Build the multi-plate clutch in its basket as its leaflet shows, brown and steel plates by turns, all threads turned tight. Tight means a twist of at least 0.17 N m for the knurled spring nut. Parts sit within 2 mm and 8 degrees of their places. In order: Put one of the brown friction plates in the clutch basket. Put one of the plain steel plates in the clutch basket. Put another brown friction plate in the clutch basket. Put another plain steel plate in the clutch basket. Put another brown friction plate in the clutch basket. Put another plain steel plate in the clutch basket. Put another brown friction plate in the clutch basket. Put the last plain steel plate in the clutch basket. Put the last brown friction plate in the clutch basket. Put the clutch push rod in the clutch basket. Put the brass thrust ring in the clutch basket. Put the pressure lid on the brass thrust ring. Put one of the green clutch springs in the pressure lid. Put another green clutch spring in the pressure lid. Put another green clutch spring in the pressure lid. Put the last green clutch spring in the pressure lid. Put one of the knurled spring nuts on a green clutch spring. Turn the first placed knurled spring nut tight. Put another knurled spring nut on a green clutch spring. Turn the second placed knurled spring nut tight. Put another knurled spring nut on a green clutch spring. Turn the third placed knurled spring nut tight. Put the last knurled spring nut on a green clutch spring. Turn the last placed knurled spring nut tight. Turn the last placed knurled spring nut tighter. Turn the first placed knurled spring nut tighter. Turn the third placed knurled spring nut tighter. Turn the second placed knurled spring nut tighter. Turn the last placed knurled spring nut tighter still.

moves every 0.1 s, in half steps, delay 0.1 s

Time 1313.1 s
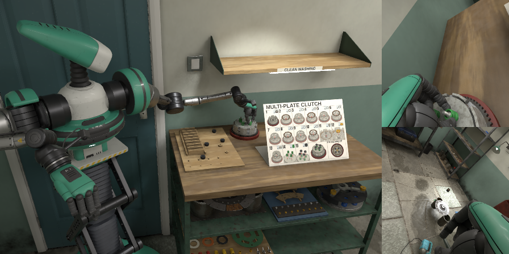C527 R433630388511599492579486440004t515532625i516561626m507543574r490540566l479539559e323594406 L582677624504600505422506438004t516466624i516439625m507455563r490457556l478458551e476639596

Lt500492498i501509497
Lt500497499i500503499
Lt500501500i500499500
Lt500501500i500499500
Lt500502500i500498500
Lt500502500i500498500
Lt500503500i500497500
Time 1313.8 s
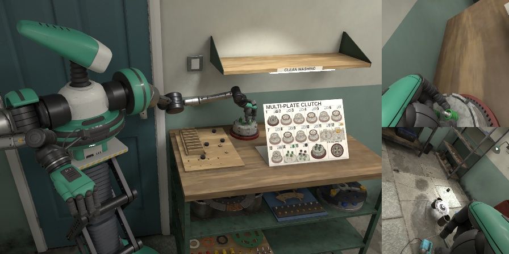C527 R433630388511599492579486440004t515532625i516561626m507543574r490540566l479539559e323594406 L582677624504600505422506438007t516468624i516437626m507455563r490457556l478458551e476639596

Lt500503500i500497500m500500502r500502502l500501501
Lt500503500m500502507r500502506l500502505
Lm499501508r500501505l500501504
Lm499501507r500500503l501502504
